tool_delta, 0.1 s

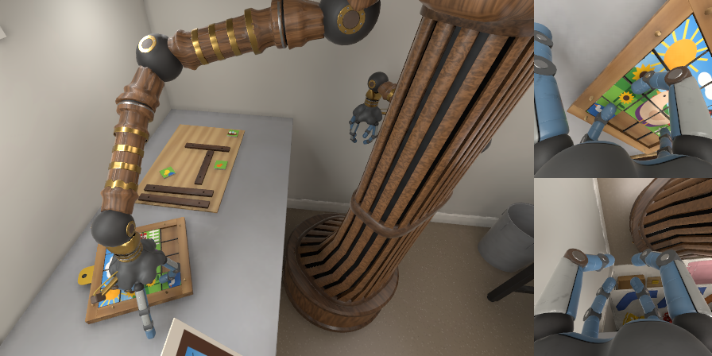R 477 762 1077, 0 100 0, -83 0 -55, 50, tips 0 -35 178, 35 0 179, 0 35 179, -35 0 179. L -320 761 332, 0 100 0, -96 0 -30, 45, tips 0 33 163, 136 0 165, 0 -32 163, -137 0 164. Base. Camera 785, 1 70 71, 100 -2 0

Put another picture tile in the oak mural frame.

R500500500500500500499t500500500i500500500m500500500r500500500 L500500501500501500499t500500500i500500500m500501500r501500501 B500500500
